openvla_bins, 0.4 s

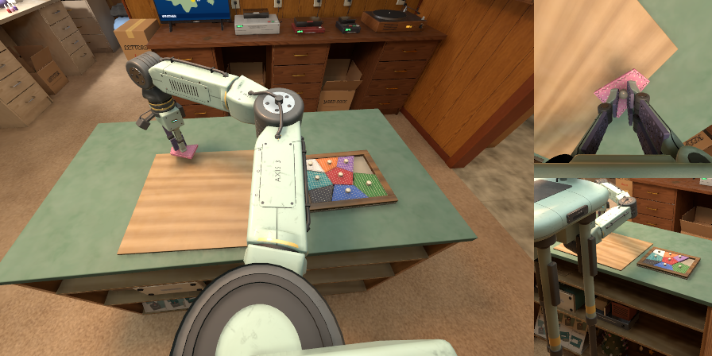R -293 -110 695, 0 63 78, -70 -56 45, 12. Base. Head -5 51. Camera 542, 0 -63 -78

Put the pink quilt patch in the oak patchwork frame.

142 124 122 128 134 135 25 128 128 128 128 128
